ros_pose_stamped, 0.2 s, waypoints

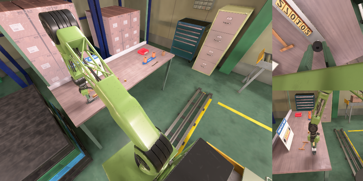R 820 97 65, 0 0 -100, -95 30 0, 28. Base. Camera 2 145 886, 53 -42 -73, -62 -78 0
pose: {position: {x: 0.8203, y: 0.0968, z: 0.0647}, orientation: {x: 0.592, y: -0.806, z: 0.000, w: 0.000}}
gripper: {position: 0.0280}
base: {forward: 0.0000, left: 0.0000, turn_left: 0.000}

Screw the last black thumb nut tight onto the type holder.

pose: {position: {x: 0.8196, y: 0.0976, z: 0.0648}, orientation: {x: 0.591, y: -0.806, z: 0.001, w: 0.000}}
gripper: {position: 0.0179}
base: {forward: 0.0000, left: 0.0001, turn_left: 0.001}
